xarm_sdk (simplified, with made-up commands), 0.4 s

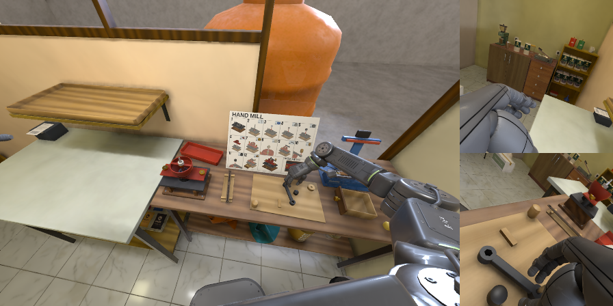R 476 -364 55, -7 1 -100, 4 100 0, 26, tips 13 20 104, 20 59 105, 5 58 105, -9 34 56, -18 33 50. L 398 420 482, 79 25 -56, 30 -95 0, 81, tips 13 10 103, 18 -89 104, 3 -89 105, -11 -90 102, -24 -88 86. Base. Head -9 46. Camera 132 -13 668, 69 -10 -72, -15 -99 0
right.set_servo_cartesian([475.9, -364.0, 55.5, 179.8, -4.0, 177.6])
right.set_gripper_position(274)
right.move_thumb(12.6, 19.9, 104.1)
right.move_index(19.7, 58.6, 105.1)
right.move_middle(5.4, 58.4, 105.2)
right.move_ring(-8.5, 34.0, 55.8)
right.move_little(-18.3, 33.3, 50.3)
left.set_servo_cartesian([398.3, 419.6, 481.8, -180.0, -56.0, 17.5])
left.set_gripper_position(850)
left.move_thumb(12.6, 10.3, 103.3)
left.move_index(17.8, -89.0, 104.3)
left.move_middle(3.3, -89.5, 105.3)
left.move_ring(-10.6, -90.1, 102.1)
left.move_little(-23.6, -87.9, 85.7)
base.move(0.0, 0.0, 0.0)
head.move(-8.6, 45.8)

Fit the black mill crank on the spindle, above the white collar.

right.set_servo_cartesian([474.6, -359.5, 52.7, 179.8, -4.0, 177.6])
right.set_gripper_position(275)
right.move_thumb(12.7, 20.0, 104.4)
right.move_index(19.8, 58.1, 105.2)
right.move_middle(5.4, 58.6, 105.2)
right.move_ring(-8.6, 33.6, 55.5)
right.move_little(-18.2, 33.3, 50.4)
left.set_servo_cartesian([398.3, 419.7, 481.8, -180.1, -56.0, 17.6])
base.move(0.0, 0.1, 0.0)
